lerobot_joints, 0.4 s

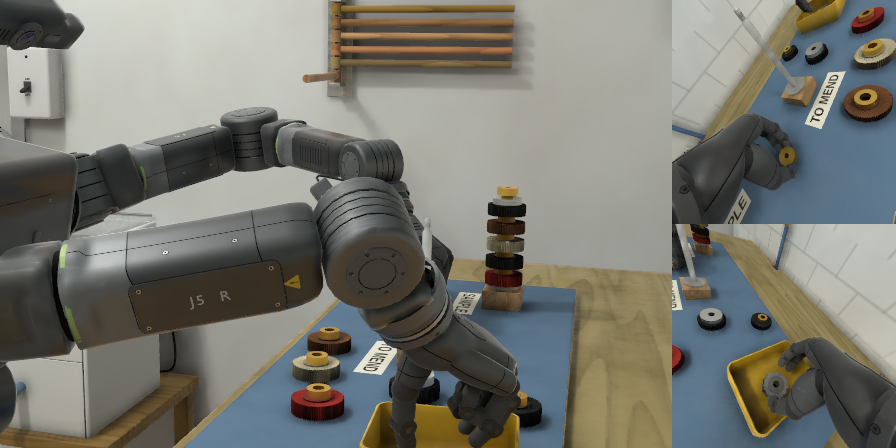R joints 103 36 -82 57 111 -68 -14, 664 -188 927, -17 21 -96, 78 62 0, 47, tips 15 16 124, 24 77 126, 7 78 125, -10 43 56, -22 42 51. L joints 123 60 -111 102 98 -50 4, 554 245 897, 0 0 -100, -81 59 0, 21, tips 15 -28 124, 23 -65 125, 7 -64 125, -10 -43 56, -22 -42 51. Torso joints 173. Camera 766 -897 1233, -26 95 -18, 96 27 1
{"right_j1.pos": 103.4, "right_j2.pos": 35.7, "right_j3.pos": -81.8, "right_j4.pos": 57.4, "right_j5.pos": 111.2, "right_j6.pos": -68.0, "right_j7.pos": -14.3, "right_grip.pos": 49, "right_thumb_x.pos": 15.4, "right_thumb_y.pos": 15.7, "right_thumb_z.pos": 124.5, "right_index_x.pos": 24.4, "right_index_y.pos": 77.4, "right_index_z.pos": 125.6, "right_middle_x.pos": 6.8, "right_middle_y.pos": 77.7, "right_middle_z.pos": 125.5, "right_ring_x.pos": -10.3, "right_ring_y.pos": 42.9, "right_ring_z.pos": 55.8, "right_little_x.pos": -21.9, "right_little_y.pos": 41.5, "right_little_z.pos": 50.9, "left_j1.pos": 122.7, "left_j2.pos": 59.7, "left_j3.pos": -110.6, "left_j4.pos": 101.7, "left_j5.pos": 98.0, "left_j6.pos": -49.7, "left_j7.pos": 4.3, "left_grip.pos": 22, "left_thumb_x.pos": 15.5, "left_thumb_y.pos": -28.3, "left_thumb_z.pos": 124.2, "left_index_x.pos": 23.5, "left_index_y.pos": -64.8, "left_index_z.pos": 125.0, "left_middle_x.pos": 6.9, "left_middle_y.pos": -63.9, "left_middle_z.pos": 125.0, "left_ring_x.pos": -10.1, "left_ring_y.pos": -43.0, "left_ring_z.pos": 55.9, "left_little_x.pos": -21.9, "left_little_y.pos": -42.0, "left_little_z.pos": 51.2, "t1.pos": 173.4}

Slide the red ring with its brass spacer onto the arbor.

{"right_j1.pos": 106.7, "right_j2.pos": 34.6, "right_j3.pos": -81.6, "right_j4.pos": 55.2, "right_j5.pos": 111.9, "right_j6.pos": -71.3, "right_j7.pos": -13.8, "right_grip.pos": 57, "right_thumb_x.pos": 15.4, "right_thumb_y.pos": 12.2, "right_thumb_z.pos": 124.5, "right_index_x.pos": 24.3, "right_index_y.pos": 82.0, "right_index_z.pos": 125.6, "right_middle_x.pos": 6.7, "right_middle_y.pos": 81.8, "right_middle_z.pos": 125.5, "right_ring_x.pos": -10.2, "right_ring_y.pos": 40.7, "right_ring_z.pos": 63.8, "right_little_x.pos": -21.1, "right_little_y.pos": 39.6, "right_little_z.pos": 57.4, "left_j1.pos": 122.7, "left_j2.pos": 59.7, "left_j3.pos": -110.6, "left_j4.pos": 101.7, "left_j5.pos": 98.0, "left_j6.pos": -49.7, "left_j7.pos": 4.4, "left_grip.pos": 6, "left_thumb_x.pos": 18.3, "left_thumb_y.pos": -43.4, "left_thumb_z.pos": 120.1, "left_index_x.pos": 22.0, "left_index_y.pos": -53.7, "left_index_z.pos": 121.3, "left_middle_x.pos": 6.8, "left_middle_y.pos": -59.9, "left_middle_z.pos": 123.9, "left_ring_x.pos": -10.2, "left_ring_y.pos": -43.2, "left_ring_z.pos": 55.7, "left_little_x.pos": -21.3, "left_little_y.pos": -41.3, "left_little_z.pos": 51.4, "t1.pos": 172.5}
